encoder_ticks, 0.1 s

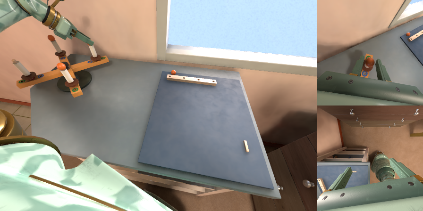R joints 153 73 -113 116 -117 137 -130, 390 -362 257, 0 0 -100, -84 -54 0, 110. L joints 84 90 -64 76 -89 78 -62, 514 602 169, 60 -25 -76, -37 -93 1, 34. Torso joints 246. Base. Head 30 52. Camera 171 38 433, 53 31 -79, 50 -87 0
3790,2879,765,3369,721,3605,564,110,3009,3076,1318,2914,1035,2939,1343,34,246,0,0,2048,2390,2639

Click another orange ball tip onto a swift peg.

3789,2878,765,3369,721,3605,564,110,3009,3080,1319,2916,1038,2937,1342,40,246,0,0,2048,2389,2639
